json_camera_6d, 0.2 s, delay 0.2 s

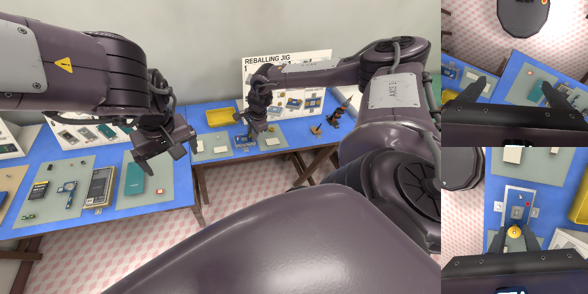R 141 -55 778, 0 57 82, -42 -75 52, 33. L -122 32 444, 0 57 82, -85 43 -30, 110. Camera 663, 0 -57 -82
{"right": {"position": [0.141, -0.055, 0.778], "rotation": [-0.907, 0.348, -0.238, -0.421, -0.746, 0.516], "gripper": 0.033}, "left": {"position": [-0.122, 0.032, 0.444], "rotation": [0.521, 0.702, -0.485, -0.854, 0.429, -0.296], "gripper": 0.110}}

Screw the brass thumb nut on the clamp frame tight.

{"right": {"position": [0.141, -0.054, 0.778], "rotation": [-0.919, 0.325, -0.224, -0.394, -0.755, 0.524], "gripper": 0.014}, "left": {"position": [-0.122, 0.032, 0.444], "rotation": [0.521, 0.703, -0.484, -0.854, 0.429, -0.295], "gripper": 0.110}}
